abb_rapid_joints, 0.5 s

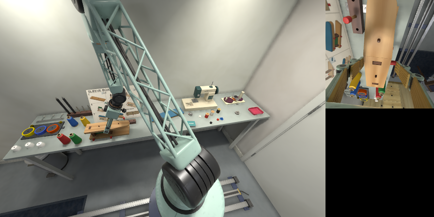R joints 13 45 130 -68 -27 10, 714 -11 120, 35 35 -87, -72 70 -1, 105. Torso joints 218. Base. Camera 29 146 850, 44 -56 -70, -79 -61 0
MoveAbsJ [13.0,44.7,129.5,-67.9,-27.2,10.2], vmax, fine, tool0;
g_MoveTo 104.7;
Set_torso [218.1];
Set_base [0.0,0.0,0.0];

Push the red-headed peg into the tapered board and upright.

MoveAbsJ [13.0,45.8,129.3,-67.3,-27.6,9.5], vmax, fine, tool0;
g_MoveTo 92.2;
